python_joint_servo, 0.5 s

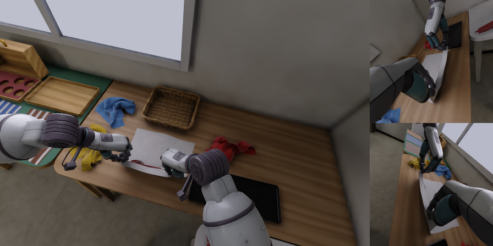R joints 74 41 -47 110 74 -75 -19, 659 -80 93, -3 -1 -100, 32 95 -2, 0, tips 22 51 151, 29 68 154, 6 64 152. L joints 70 54 -50 126 54 -69 23, 610 131 96, -3 -1 -100, -78 62 2, 0, tips 21 -52 151, 29 -69 154, 6 -64 152. Torso joints 410. Base. Camera 440 -192 777, 54 22 -81, 46 -89 7
right.servo_j([1.289, 0.716, -0.824, 1.917, 1.292, -1.301, -0.332])
right.gripper.move(0.000)
right.move_thumb(0.022, 0.051, 0.151)
right.move_index(0.029, 0.068, 0.154)
right.move_middle(0.006, 0.064, 0.152)
left.servo_j([1.221, 0.938, -0.875, 2.202, 0.949, -1.199, 0.395])
left.gripper.move(0.000)
left.move_thumb(0.021, -0.052, 0.151)
left.move_index(0.029, -0.069, 0.154)
left.move_middle(0.006, -0.064, 0.152)
torso.move(0.410)
base.move(0.000, 0.000, 0.000)

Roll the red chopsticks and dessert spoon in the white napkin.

right.servo_j([1.384, 0.624, -0.857, 1.728, 1.412, -1.458, -0.323])
right.move_thumb(0.024, 0.068, 0.145)
right.move_index(0.029, 0.054, 0.149)
right.move_middle(0.006, 0.062, 0.151)
left.servo_j([1.303, 0.890, -0.881, 2.041, 1.194, -1.273, 0.323])
left.move_thumb(0.024, -0.068, 0.144)
left.move_index(0.029, -0.055, 0.149)
left.move_middle(0.006, -0.060, 0.151)
